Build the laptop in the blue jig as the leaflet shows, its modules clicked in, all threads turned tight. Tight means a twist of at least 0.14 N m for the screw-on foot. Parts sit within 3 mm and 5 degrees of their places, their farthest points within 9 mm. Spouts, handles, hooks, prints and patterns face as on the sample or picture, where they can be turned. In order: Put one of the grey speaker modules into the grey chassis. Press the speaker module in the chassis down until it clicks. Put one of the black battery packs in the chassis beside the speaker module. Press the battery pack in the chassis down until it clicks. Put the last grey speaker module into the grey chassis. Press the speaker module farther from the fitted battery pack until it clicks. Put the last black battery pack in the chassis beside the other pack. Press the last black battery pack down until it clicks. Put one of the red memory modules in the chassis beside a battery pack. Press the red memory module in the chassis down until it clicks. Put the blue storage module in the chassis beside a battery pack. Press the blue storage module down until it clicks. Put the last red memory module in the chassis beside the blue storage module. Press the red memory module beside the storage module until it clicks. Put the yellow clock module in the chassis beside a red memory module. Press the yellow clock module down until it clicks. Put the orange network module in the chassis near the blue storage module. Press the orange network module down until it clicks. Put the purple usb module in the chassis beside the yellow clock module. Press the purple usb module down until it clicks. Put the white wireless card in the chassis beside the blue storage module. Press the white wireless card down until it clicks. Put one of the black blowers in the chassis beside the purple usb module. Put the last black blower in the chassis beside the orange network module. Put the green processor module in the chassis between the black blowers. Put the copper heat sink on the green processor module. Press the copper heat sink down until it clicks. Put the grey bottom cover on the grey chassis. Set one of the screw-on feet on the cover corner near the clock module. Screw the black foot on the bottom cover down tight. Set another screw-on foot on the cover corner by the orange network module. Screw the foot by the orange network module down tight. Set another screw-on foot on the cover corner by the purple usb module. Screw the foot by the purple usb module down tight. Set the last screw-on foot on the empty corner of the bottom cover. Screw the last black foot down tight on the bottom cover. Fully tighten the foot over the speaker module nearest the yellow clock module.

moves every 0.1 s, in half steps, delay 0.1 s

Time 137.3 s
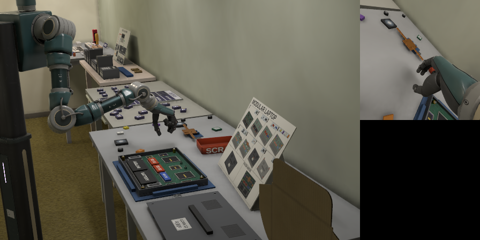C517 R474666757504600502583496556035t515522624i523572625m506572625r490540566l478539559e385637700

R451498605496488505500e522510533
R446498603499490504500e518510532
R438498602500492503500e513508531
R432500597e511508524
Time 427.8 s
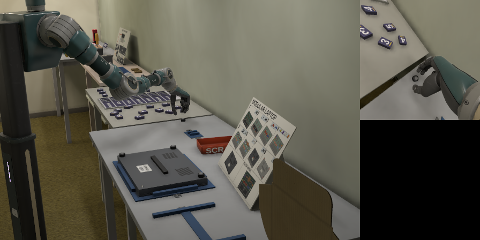C517 R492672846500600500573500568038t515521624i524573625m506574626r490540566l479539560e436619755

hold
hold
hold
hold
R496498499
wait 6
R504508501
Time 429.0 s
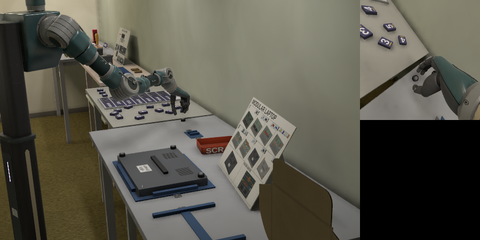C517 R491672846500600500573500568038t515521624i524573625m506574626r490540566l479539560e436620755

R513518503
R517528504
R516534505t500504500i500498500m500496500
R509534502t500506500i500496500m500494500
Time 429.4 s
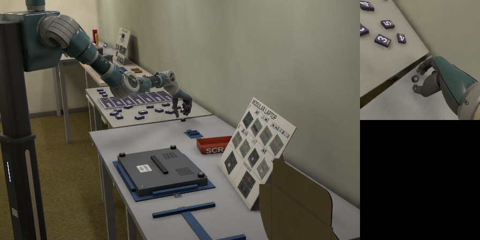C517 R495678846500600499573500568037t515521624i524573625m506573626r490540566l479539560e436617758

R503528500i500496500
R497514500t500505500i500496500m500494500
Rt500504500i500496500m500494500
R496500499t500504500i500496500m500494500
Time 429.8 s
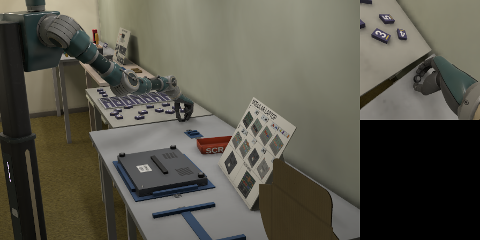C517 R496682847500600500573500568024t515528625i524568625m506565626r490540566l479539560e436617760

Rt500504500i500496500m500494499
Rt500504500i500496500m500494499
Rt500499499i500496500m500499499
Ri500495500
